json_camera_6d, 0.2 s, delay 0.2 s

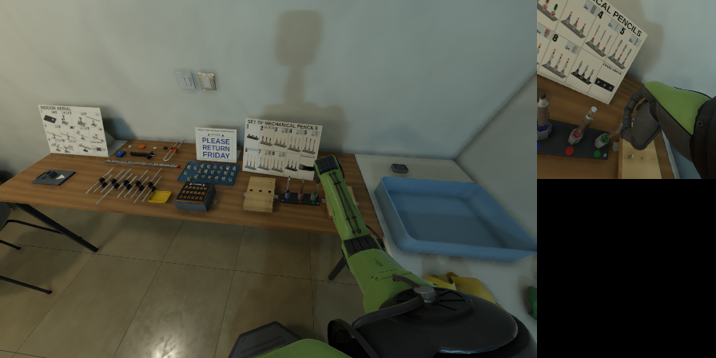R 229 3 824, 3 64 77, 39 -71 58, 0, tips 18 40 106, 21 49 107, 7 45 63, -10 43 56. Base. Head -17 45. Camera 737, 0 -70 -71
{"arm": {"position": [0.229, 0.003, 0.824], "rotation": [-0.921, -0.279, 0.272, 0.388, -0.713, 0.584], "gripper": 0.000, "thumb": [0.018, 0.040, 0.106], "index": [0.021, 0.049, 0.107], "middle": [0.007, 0.045, 0.063], "ring": [-0.010, 0.043, 0.056]}, "base": [0.000, 0.000, 0.000], "head": [-0.293, 0.791]}

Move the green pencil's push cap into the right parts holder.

{"arm": {"position": [0.229, 0.005, 0.826], "rotation": [-0.921, -0.279, 0.272, 0.388, -0.714, 0.583], "gripper": 0.000, "thumb": [0.018, 0.044, 0.104], "index": [0.021, 0.045, 0.104], "middle": [0.007, 0.045, 0.063], "ring": [-0.010, 0.042, 0.056]}, "base": [0.000, 0.000, 0.000], "head": [-0.293, 0.791]}
